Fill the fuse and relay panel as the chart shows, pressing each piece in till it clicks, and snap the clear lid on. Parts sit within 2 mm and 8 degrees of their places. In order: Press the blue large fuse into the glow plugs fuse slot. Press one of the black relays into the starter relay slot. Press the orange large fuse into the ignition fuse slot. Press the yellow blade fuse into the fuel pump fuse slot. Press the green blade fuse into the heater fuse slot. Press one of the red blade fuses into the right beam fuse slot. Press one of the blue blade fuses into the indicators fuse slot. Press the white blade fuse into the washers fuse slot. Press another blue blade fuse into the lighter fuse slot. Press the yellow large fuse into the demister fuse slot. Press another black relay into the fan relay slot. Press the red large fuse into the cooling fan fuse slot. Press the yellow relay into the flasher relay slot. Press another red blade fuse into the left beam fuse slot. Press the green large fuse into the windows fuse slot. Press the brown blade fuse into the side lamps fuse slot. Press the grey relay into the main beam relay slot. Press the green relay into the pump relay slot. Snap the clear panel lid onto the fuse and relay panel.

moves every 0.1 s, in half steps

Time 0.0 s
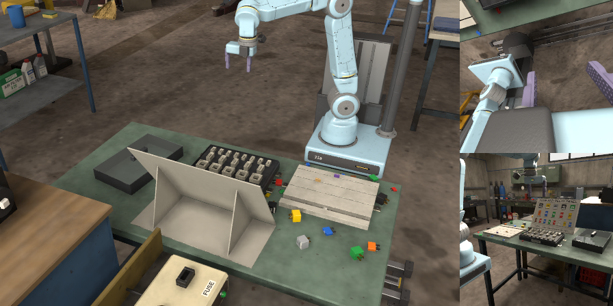C534 R515657619499600500409499541072e594603642

hold
B500504500
B500516500
B500531500
B500545500
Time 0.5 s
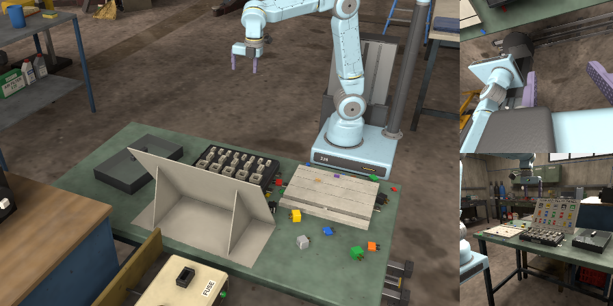C534 R523657616499600500409500541072e599603640

B500552500
B500554500
B500551500
B500542499
B500530499
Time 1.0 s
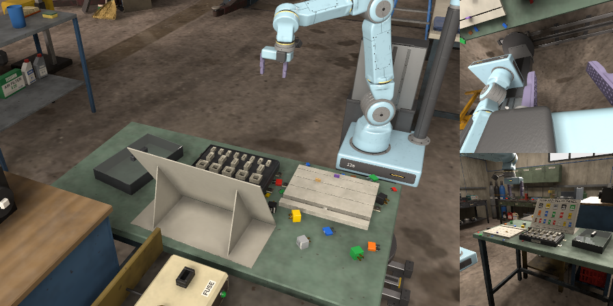C534 R548657605499600500409499541072e624603628

B500515500
hold
hold
hold
hold
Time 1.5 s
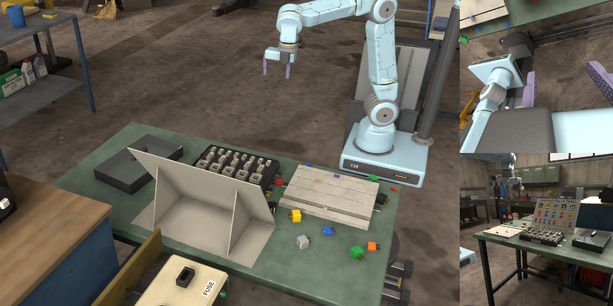C534 R549657604499600500409499541072e627603627

hold
R502516486502508498464
R507532469507516497500
R512548447509520495500
R516554434509524495500
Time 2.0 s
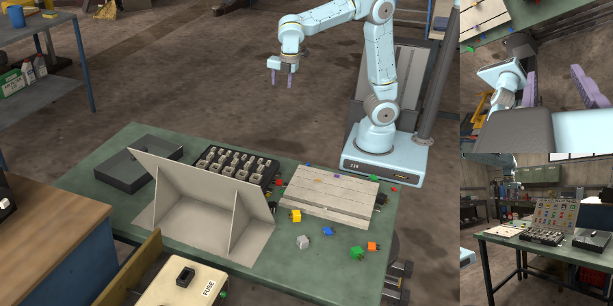C534 R551665596502600504415500552042e625603625

R518554422509524495500
R519548416507520495500
R519544416505518497500
R519540414505516497500
R519538410505514497500
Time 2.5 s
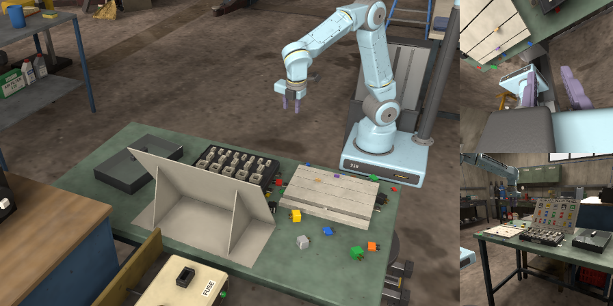C534 R556677573507599509425499566036e616607617

R519536410505514497500
R519534410505514497500
R519534410503514496500
R519536410503512496500
R521536410503512496500
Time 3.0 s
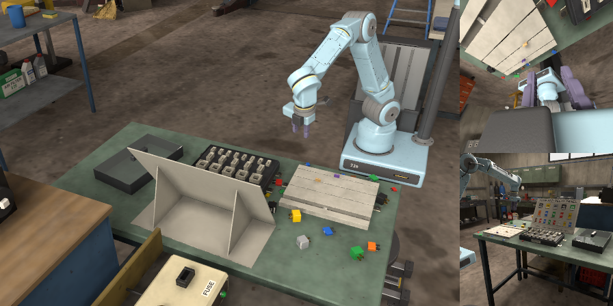C534 R561687548512599512434499575036e606613604

R519534410503512496500e464536446
R519534412503512496500
R519538414503512496500
R521540412503512496500
R519540412503514496500
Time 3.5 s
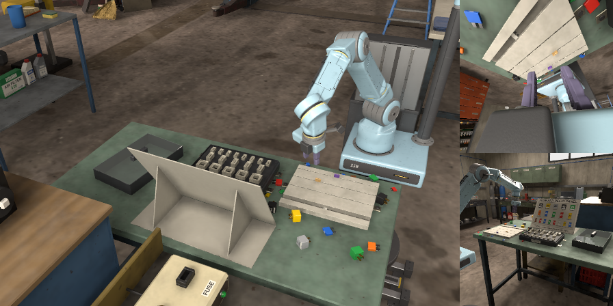C534 R566697524517598513443499582036e598624588

R519544414503514494500
R519548416501514494500
R518550418501516494500
R518554420503516494500
R517560426503518494500
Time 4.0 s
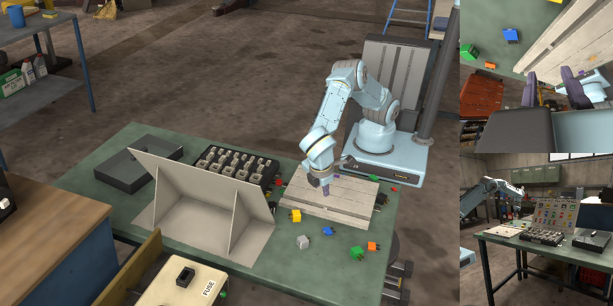C534 R571710502524596513456500590036e594641569

R514568431503520494500
R513572439503520492500
R512570449501520492500
R508560463501518494500
R503538478501512496500
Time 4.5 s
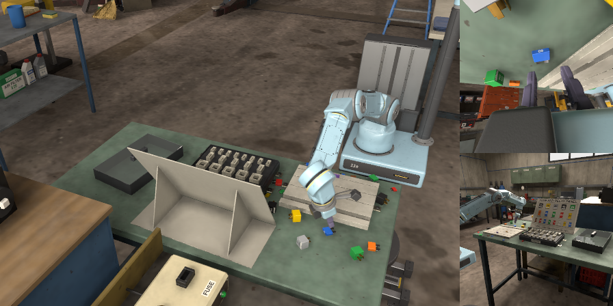C534 R574728488532594510472499596036e592660555

R502522488500506498500
R501508496
hold
hold
hold
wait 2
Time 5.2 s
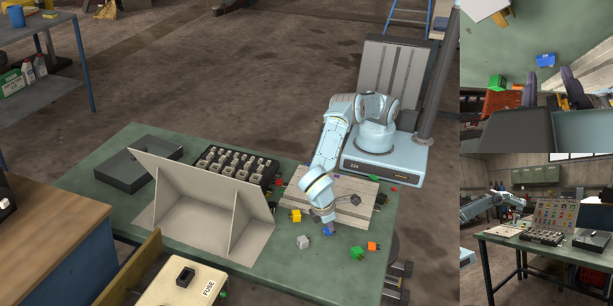C534 R574729487533594509474500597036e592663554

R502514500
R504526503500502500500
R502530502
R500520502
R500512500
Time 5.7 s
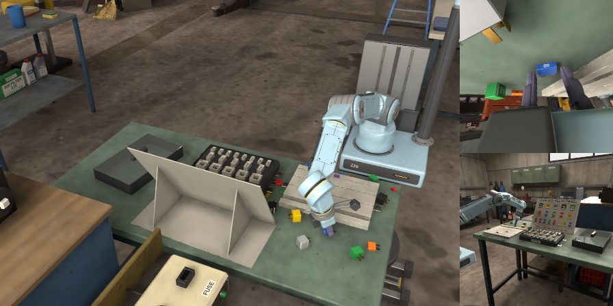C534 R575735488533594509475500597036e591664554

R500506500
hold
hold
R500500500500500500464
hold
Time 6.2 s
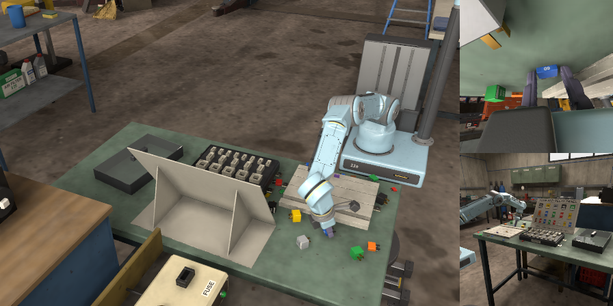C534 R575735488533594509475500597035e591665554

hold
hold
hold
hold
hold
hold
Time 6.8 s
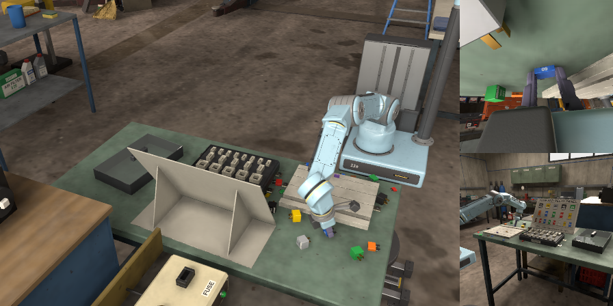C534 R575735488533594509475500597028e591665554

R500488500
R500476502500502500500
R501470510500512500500e493472519
R501472520500522500500
R501472536500528500500
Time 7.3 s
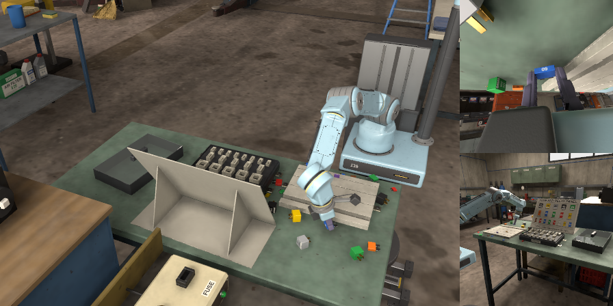C534 R575729491534594505486500599028e590659557

R503472551500530500500
R502478567500532500500
R504486580502532498500
R506494584502532498500
R504500581502532500500
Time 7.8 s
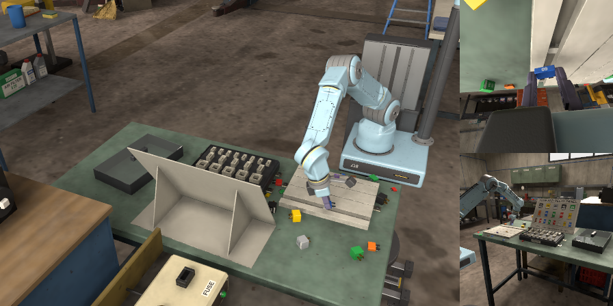C534 R576726510534594495516499599028e591639574

R504506571500532500500
R503508559500532498500
R500510542502530498500
R500512528502526500500
R502516512500514500500
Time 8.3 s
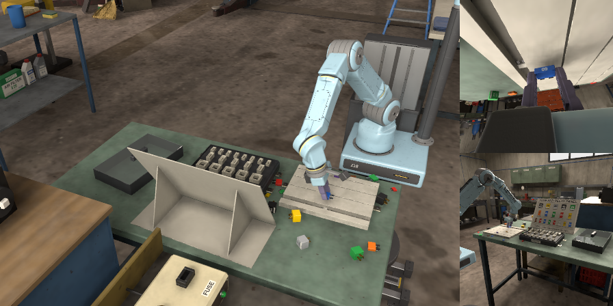C534 R577728523532594487541499591028e593630584

R501518504
R498516500
R498512500500500500510
R500506500500500500508
hold
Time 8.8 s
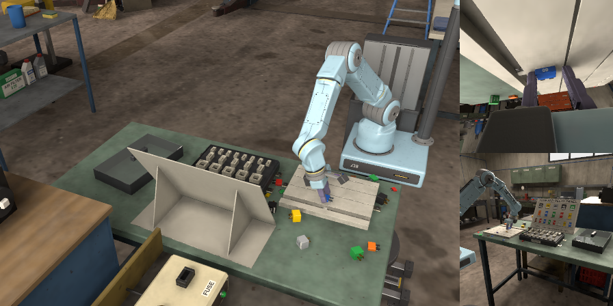C534 R576731523532594487542499591036e592631583

hold
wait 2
R500496498
R499490496500500498500
R498490498497500491500e484506514
R496492499492500485500
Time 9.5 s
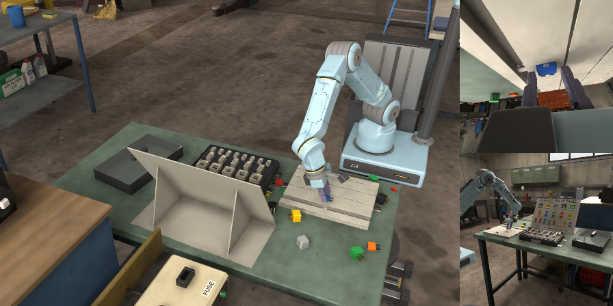C534 R577730522535593486542498591036e590632584

R494492501489500478500
R496490499486500474500
R492490501486500470500
R490490502486500470500
R490492501484500471500
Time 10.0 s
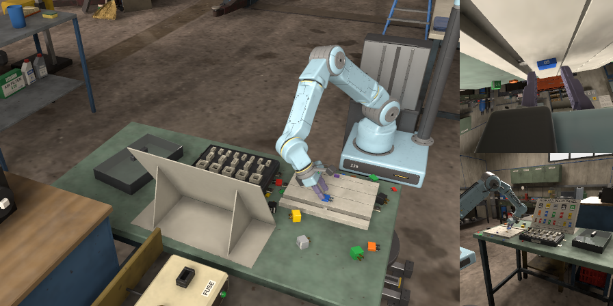C534 R574727523556579476541499591036e579638591

R490492502484500471500
R492492501486500470500
R496492501488500472500
R496494499489500478500
R498496500494500487500
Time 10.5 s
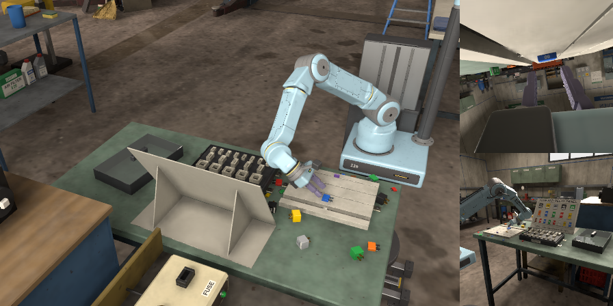C534 R573725523573560467541500591036e569647597

hold
hold
R500500500498500500500
hold
R500500500500500500500
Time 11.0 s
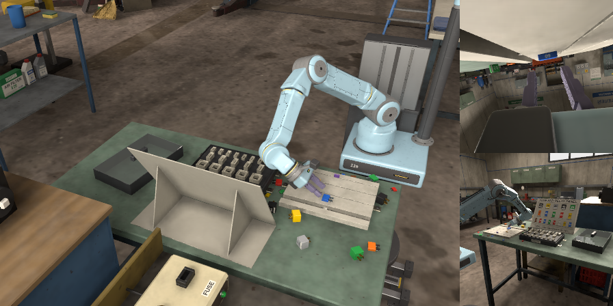C534 R572725523575557466541500591036e568649597

R502502500
R510510501
R518520501500502500500
R518524499
R512522498
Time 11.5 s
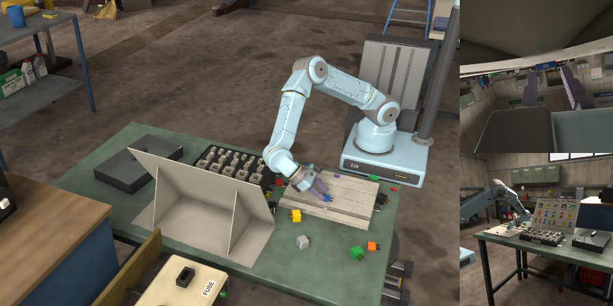C534 R576729523574557466542500591036e568649597

R504514499
hold
hold
R500500500500500500464
hold
hold
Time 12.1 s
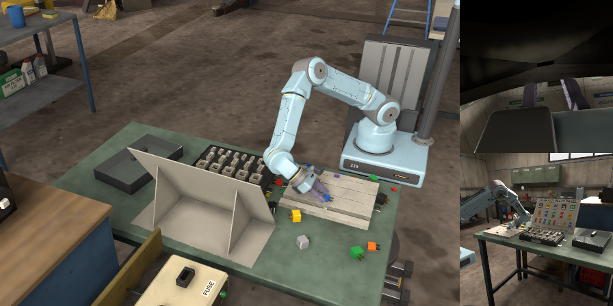C534 R576730523574557466542500591029e568650596

hold
hold
hold
hold
hold
R500490500
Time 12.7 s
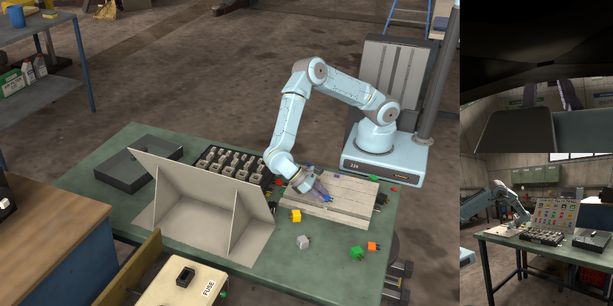C534 R576730523574557466542500591028e568650596

R498478500502500502500
R493472505506500511500
R484476510511500522500
R478476515514500530500
R473474518515500533500e542450500
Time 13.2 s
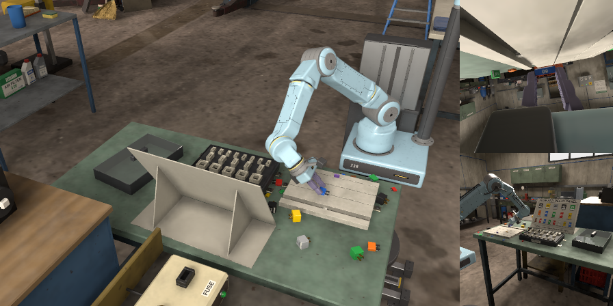C534 R572723525563572471542500591028e575641596

R466474521515500535500
R455476528515500535500
R449476533515498535500
R442476538517500535500
R433478543517500535500
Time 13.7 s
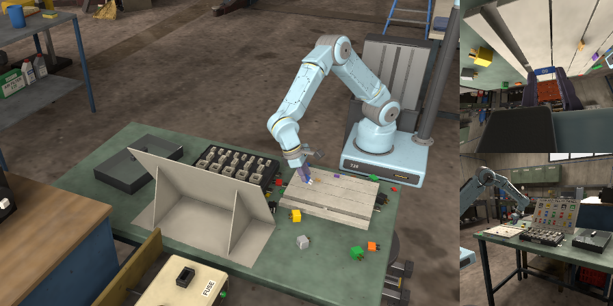C534 R559717534537591483542500591028e585630596

R426482546517500535500
R422484549515500535500
R420486551515500535500
R419488553515500535500
R420490551517500535500e508494503
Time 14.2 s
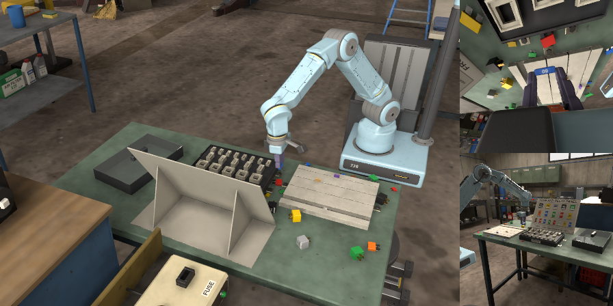C534 R538713548506600497542500591028e590626596

R426492548517500535500
R430496546515500535500
R440500540515500535500
R444506534517500535500
R455510528517500535500
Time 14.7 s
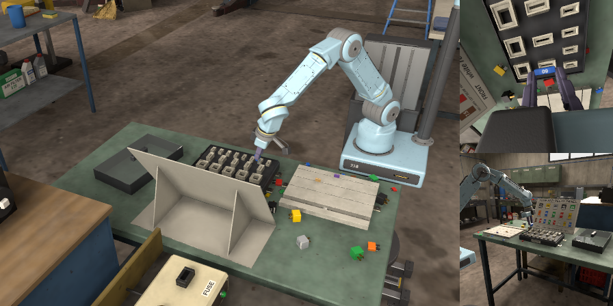C534 R521712559474596512542500591028e593625594

R462514525517500535500
R471516520515500535500
R476518515515500535500
R484514510512500526500
R493508505506498515500
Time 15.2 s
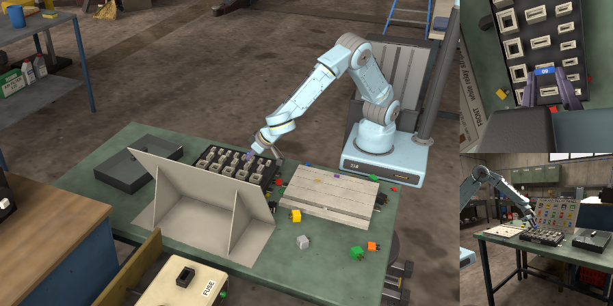C534 R514716563449583523542500591028e598626584

R497504504503500507500
hold
hold
R500502500
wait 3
R498502500
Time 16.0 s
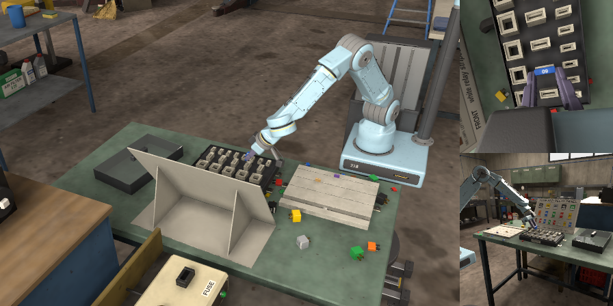C534 R514716563448582524542500591028e599627582

hold
hold
hold
R502508500
R504516499
R502516498
